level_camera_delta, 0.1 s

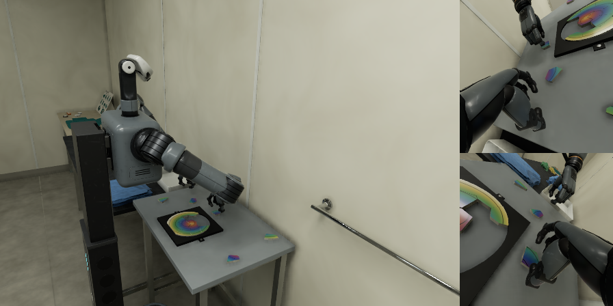R -36 825 1401, -1 100 0, -58 0 81, 28, tips 17 16 107, 27 77 109, 6 44 75, -13 40 67. L -217 806 1606, 1 100 0, -92 0 39, 19, tips 17 -22 107, 26 -71 109, 6 -44 75, -13 -40 66. Base. Camera 854, 1 34 94, 100 -4 0

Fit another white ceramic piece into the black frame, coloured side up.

R505510501500510500501t500500500i500500500m500500500r500500500 L500500500500500500501t500500500i500500500m500500500r500500500 B500500500
